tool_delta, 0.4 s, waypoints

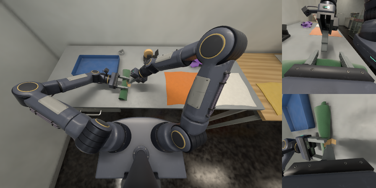R -72 579 399, -64 77 6, 76 64 -8, 0. L -101 583 384, 97 24 -9, -9 0 -100, 70. Base. Head 0 63. Camera 1489, 0 89 45, 100 0 0

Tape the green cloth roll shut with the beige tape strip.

L498500511500500500500 B500500500
